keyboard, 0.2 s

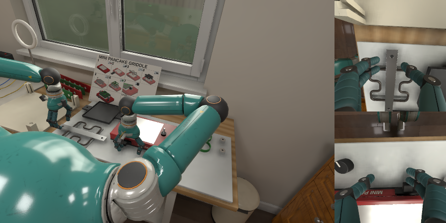R -103 595 548, 0 100 2, -97 -1 25, 69, tips 0 -44 145, 12 43 147, -12 43 147. L -442 573 668, 0 100 -1, 28 1 96, 46, tips 0 32 146, 12 -31 146, -12 -31 146. Base. Camera 636, 6 56 82, 99 -11 0

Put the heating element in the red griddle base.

R> a1 r5 s4 x7 thumb 0 2 0 index 0 -2 0 middle 0 -1 0 L> x1
